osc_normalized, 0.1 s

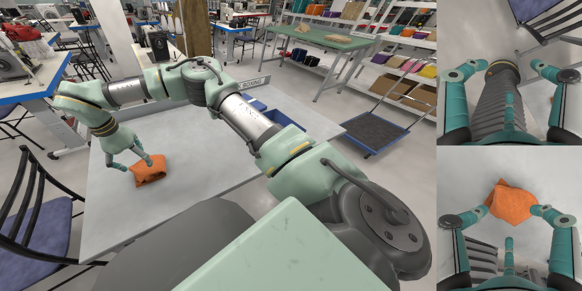R 506 27 96, -1 -13 -99, 11 -99 13, 81, tips 0 -49 147, 42 24 147, -42 24 147. L 402 477 208, 0 0 -100, 100 -2 0, 82, tips 0 49 146, 42 -25 146, -43 -25 146. Base. Head -33 47. Camera 92 -40 507, 57 -37 -73, -54 -84 0

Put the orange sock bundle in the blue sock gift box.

[-0.005, -0.019, 0.005, 0.042, -0.007, -0.049, -0.13, 0.000, 0.000, 0.000, 0.000, 0.000, 0.000, 0.000, 0.000, 0.000, 0.000, 0.000, 0.000, 0.000, 0.000, 0.000, -0.17, 0.000, 0.000, 0.000, 0.000, 0.000, 0.000, 0.000, 0.000, 0.000, 0.000, 0.000, 0.000, 0.000, 0.000]
